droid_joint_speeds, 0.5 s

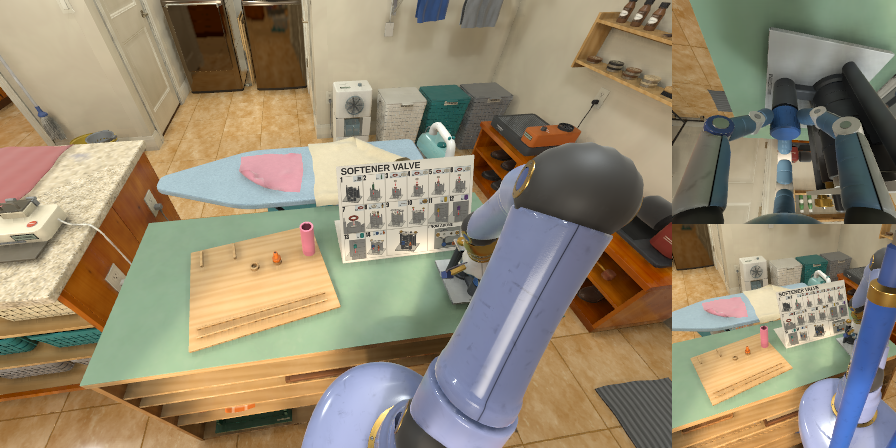R joints 40 27 9 121 -55 26 38, 402 -308 82, 6 -39 -92, 92 -33 20, 30, tips 0 -22 146, 20 14 146, -19 12 146. Torso joints 574. Base. Camera 21 140 750, 69 -9 -72, -13 -99 0

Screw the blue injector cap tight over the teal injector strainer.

[0.00, 0.00, 0.00, 0.00, -0.01, 0.00, 0.01, 0.74, 0.000, -0.019, 0.004, 0.022, 0.019, 0.008, -0.027, 0.017, 0.009, 0.000, 0.000, 0.000, 0.000]
